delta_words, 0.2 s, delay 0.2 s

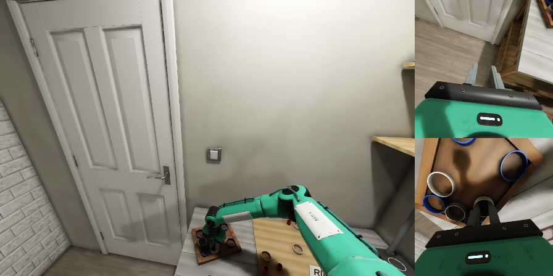R 38 807 521, 3 100 -2, 86 -3 -51, 20. L -328 742 175, -1 73 68, 100 1 1, 30. Base. Camera 1605, 0 35 94, 100 0 0

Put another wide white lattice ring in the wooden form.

R down 4 tipaway 0 open 4 L right 0 tipaway 0 B500500500
